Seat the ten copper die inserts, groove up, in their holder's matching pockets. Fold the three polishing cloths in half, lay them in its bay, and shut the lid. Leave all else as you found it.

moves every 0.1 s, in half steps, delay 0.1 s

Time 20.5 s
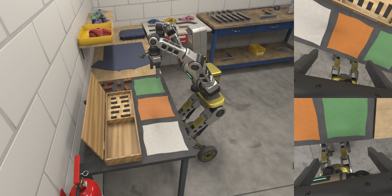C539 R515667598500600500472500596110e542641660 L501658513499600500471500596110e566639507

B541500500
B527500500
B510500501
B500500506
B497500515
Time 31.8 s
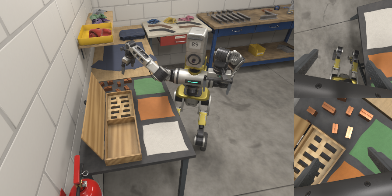C539 R453682567479597516550497586110e514661516 L585659457500600500404500529110e625638506

R494526464497466485500e510482510
R496524465496466487500e511484508
R498522467496468487500e508486510
R498520469496472489500e506486509
R499518471496474491500e506488509
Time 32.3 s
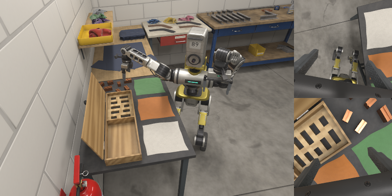C539 R451690557490599507519495598110e516657519 L585659457500600500404500528110e625638506

R501516474496476491500e507490507
R502512476496478491500e505490507
R502510478497480493500e505492505
R504510480497482495500e505494505
R503508482497486495500e505494505
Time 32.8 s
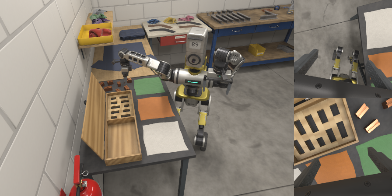C539 R451694550497600502497498600110e518654521 L585659457500600500404500529110e625639506

R503506486499488496500e503494505
R502506488498490498500
R501504492498494500500
R501502496498496500500
R500500498
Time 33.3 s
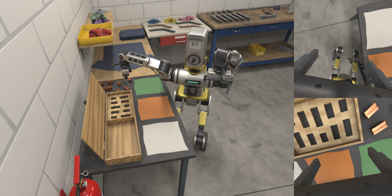C539 R452695547500600500486500599110e519653521 L585659457500600500404500528110e625639506

hold
hold
R499506508500506500460
R495512515500514500460
R493520525500524498460
R492524533500530498481
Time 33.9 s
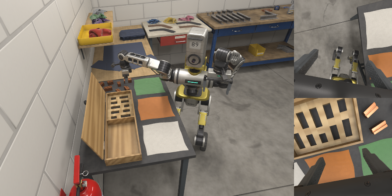C539 R452697549500600500492500600062e517654521 L585659457500600500404500528110e625639506

R491526537500532500500
R491526537500532502500e478506500
R491526537502532500500e477504502
R491526537502532500500e473508501
R491526537500532500500
